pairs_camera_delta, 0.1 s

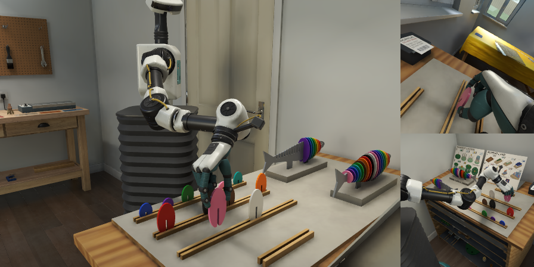R 41 158 753, 14 99 3, -77 13 -63, 31, tips 15 15 124, 15 78 125, 6 43 67, -10 40 59, -21 39 54. Base. Camera 439, -1 -98 -22

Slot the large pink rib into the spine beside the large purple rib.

position x=+22 y=-39 z=+23 rotation rx=+0.0 ry=-5.4 rz=-1.2 grip=-15 thumb thumb_x=+0 thumb_y=+12 thumb_z=-2 index index_x=+1 index_y=-11 index_z=-2 middle middle_x=+0 middle_y=+0 middle_z=-2 ring ring_x=+0 ring_y=+1 ring_z=-2 little little_x=+0 little_y=+1 little_z=-1 | base forward=+0 left=+0 turn_left=+0.0
